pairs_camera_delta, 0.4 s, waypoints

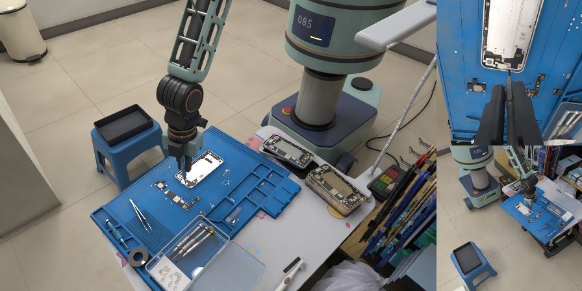R -87 69 780, -3 76 65, 93 26 -26, 10. Camera 1083, -1 -70 -71

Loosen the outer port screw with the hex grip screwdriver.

position x=-2 y=+1 z=+3 rotation rx=-0.2 ry=-17.2 rz=-17.9 grip=-10
